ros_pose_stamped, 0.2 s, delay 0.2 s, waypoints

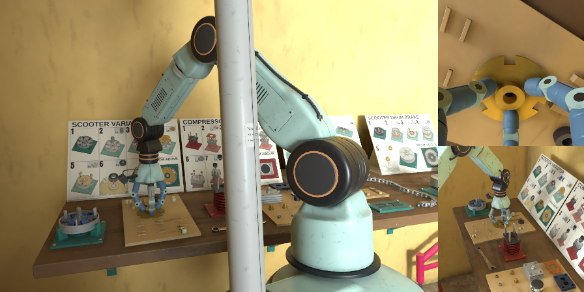R 473 220 26, 1 0 -100, 99 -14 1, 34, tips 0 -26 146, 21 12 146, -22 13 146. Base. Camera -444 421 411, 88 -42 -20, -43 -90 1
pose: {position: {x: 0.4726, y: 0.2197, z: 0.0255}, orientation: {x: 0.756, y: 0.655, z: 0.003, w: 0.003}}
gripper: {position: 0.0345}
thumb: {thumb_x: 0.0000, thumb_y: -0.0258, thumb_z: 0.1462}
index: {index_x: 0.0214, index_y: 0.0123, index_z: 0.1464}
middle: {middle_x: -0.0219, middle_y: 0.0126, middle_z: 0.1461}
base: {forward: 0.0000, left: 0.0000, turn_left: 0.000}

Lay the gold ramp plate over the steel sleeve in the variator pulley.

pose: {position: {x: 0.4721, y: 0.2192, z: 0.0237}, orientation: {x: 0.756, y: 0.655, z: -0.002, w: 0.001}}
gripper: {position: 0.0126}
thumb: {thumb_x: 0.0000, thumb_y: -0.0139, thumb_z: 0.1424}
index: {index_x: 0.0071, index_y: 0.0041, index_z: 0.1407}
middle: {middle_x: -0.0075, middle_y: 0.0040, middle_z: 0.1405}
base: {forward: -0.0006, left: 0.0001, turn_left: 0.000}
